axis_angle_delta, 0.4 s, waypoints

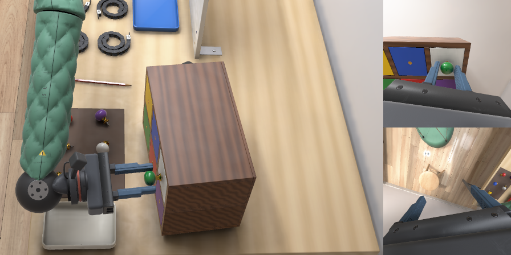R 541 48 400, 0 0 -100, 0 100 0, 110. L 988 468 164, 46 89 1, 87 -45 -21, 36. Camera 1497 42 1222, -42 43 -80, 61 79 10

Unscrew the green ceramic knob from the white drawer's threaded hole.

right position: 0.0 0.0 0.0; rotation: 0.79 -0.50 -0.35 0.1
left position: 0.0 0.0 0.1; rotation: 0.43 0.90 0.03 4.9; gripper: 2.6
